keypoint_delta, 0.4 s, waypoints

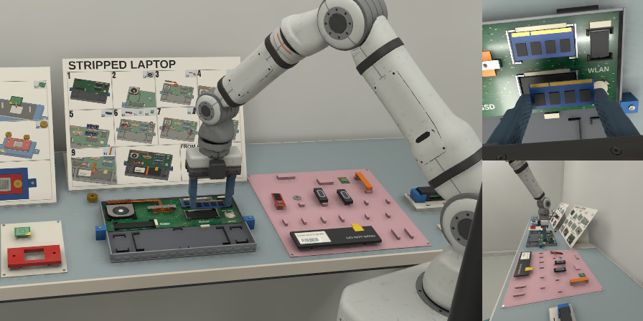R 7 870 1499, 0 100 0, 97 0 25, 66. Base. Camera 923, 4 46 89, 100 -8 0

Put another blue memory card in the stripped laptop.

R485512496510501501491501497 B500500500
